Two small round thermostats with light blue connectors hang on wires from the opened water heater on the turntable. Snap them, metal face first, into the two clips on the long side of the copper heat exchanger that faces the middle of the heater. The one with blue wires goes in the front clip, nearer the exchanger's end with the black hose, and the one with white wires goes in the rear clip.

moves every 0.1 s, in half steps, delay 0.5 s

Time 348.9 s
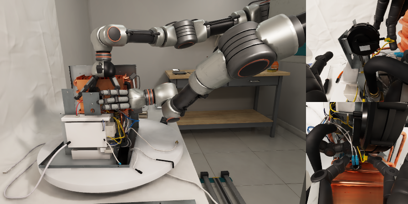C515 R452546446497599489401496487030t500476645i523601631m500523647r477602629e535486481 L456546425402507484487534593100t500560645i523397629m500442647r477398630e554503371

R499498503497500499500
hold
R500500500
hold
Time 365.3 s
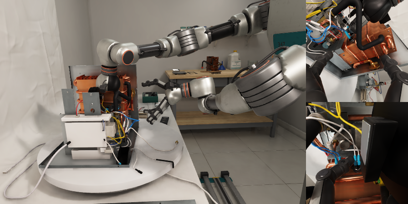C515 R453557449484597517401484494008t500486644i523578645m500512646r477584643e537495481 L493548452404520519495419559100t500560645i523397629m500442647r477398630e563522360

R499502503494498501500
R499504503494498501500
hold
hold
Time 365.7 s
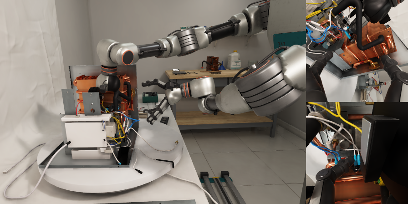C515 R453557449484597517401484494008t500486644i523578645m500512646r477584643e537495481 L493548452404520519495419558100t500560645i523397629m500442647r477398630e563522360

hold
R499500503502500499500
R500500504504502498500
R501500506
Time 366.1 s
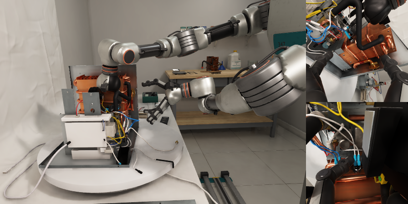C515 R453558449482598512402483493008t500486644i523578645m500512646r477584643e537496485 L493548452404520519495419558100t500560645i523397629m500442647r477398630e563522360

R500500509503500501500
R501502511
hold
hold
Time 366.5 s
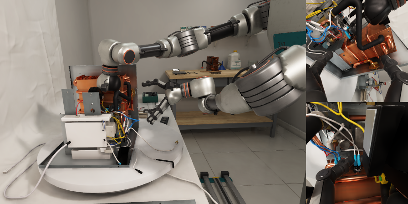C515 R453557449483598513402483493008t500486644i523578645m500512646r477584643e537496485 L493548452404520519495419558100t500560645i523397629m500442647r477398630e563522360

R500500513
R499502516
R499502516
R499502516500502500500
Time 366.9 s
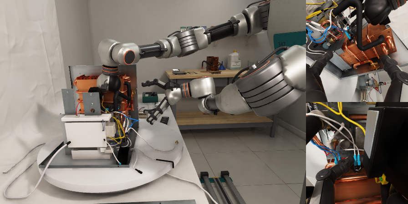C515 R453557449482597514402483493008t500486644i523578645m500512646r477584643e537496485 L493548452404520519495419558100t500560645i523397629m500442647r477398630e563522360

hold
hold
R500502518
R499502521
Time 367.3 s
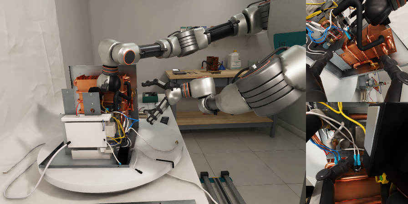C515 R453557449482597514402483493008t500486644i523578645m500512646r477584643e537496485 L493548451404520519495419558100t500560645i523397629m500442647r477398630e563522360

hold
hold
hold
R499502512
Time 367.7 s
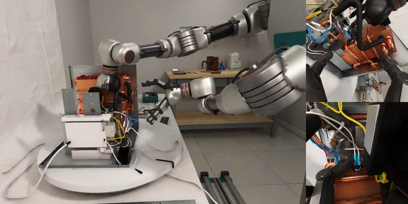C515 R453557449482597514402483493008t500486644i523578645m500512646r477584643e537496485 L493548451404520519495419558100t500560645i523397629m500442647r477398630e563522360

R500502504
R500500500
R500500496
R500500496500502500500
hold
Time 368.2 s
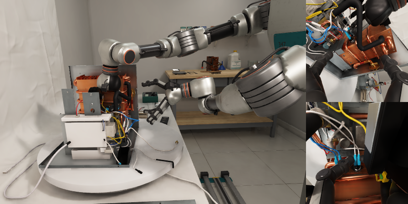C515 R453557449482597514402483493008t500486644i523578645m500513646r477584643e537496486 L493548451404520519495419558100t500560645i523397629m500442647r477398630e563522360

hold
hold
Rt500520490m500468482r500502499
Rt500507497m500488495r500501499
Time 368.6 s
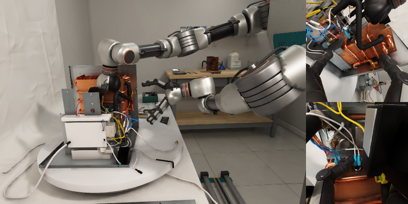C515 R453557449483597514402483494008t500486644i523578645m500512646r477584643e537496484 L493548452404520519495419559100t500560645i523397629m500442647r477398630e563522360

Rt500499500m500500501r500501500
Rt500499500m500501500
Rm500499500r500504497
R498498496497500499500m500499499r500501500
R498496496496498497500t500497500i500504498m500502499r500503498
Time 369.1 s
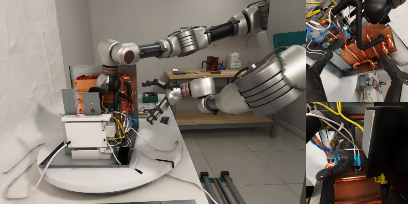C515 R453557449483597514402483494009t500486644i523578645m500513646r477584643e537496484 L493548452404520519495419559100t500560645i523397629m500442647r477398630e563522360

R497492495495498498500t500496500m500503499r500502499
R497490495493498499500i500504498m500503499
R497490493492498497500t500499500i500503498m500501500r500502499
R497488490492498497500i500511493m500501500r500507495
